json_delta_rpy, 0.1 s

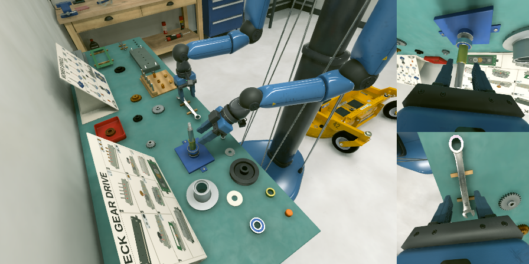R 421 -279 77, 0 0 -100, 100 1 0, 50. L 510 21 126, 68 -31 -67, 41 91 0, 44. Base. Camera 720 439 673, -28 -60 -75, -87 49 -7

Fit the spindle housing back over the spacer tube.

{"left": {"position": {"x": 1.9, "y": 16.7, "z": 5.8}, "rotation": {"roll": 0.0, "pitch": 0.0, "yaw": 1.8}, "grip": 0.86}}
